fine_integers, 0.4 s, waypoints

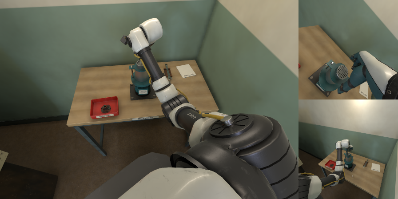R 567 -370 270, 0 0 -100, 96 -27 0, 71, tips 15 -12 123, 15 106 124, 6 44 79, -10 40 66, -21 39 59. Base. Head -36 54. Camera 54 -48 732, 47 -35 -81, -59 -81 0
56722,-37010,26966,25026,18936,-28,7147,1491,-1187,12305,1493,10555,12371,594,4365,7921,-1017,4028,6578,-2135,3932,5918,0,0,0,-6303,9343

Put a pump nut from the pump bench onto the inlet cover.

56241,-37840,27017,25027,18937,-29,5229,1489,396,12341,1475,9456,12568,591,4322,7456,-1022,4031,6549,-2140,3940,5867,-4,-3,-3,-6301,9343
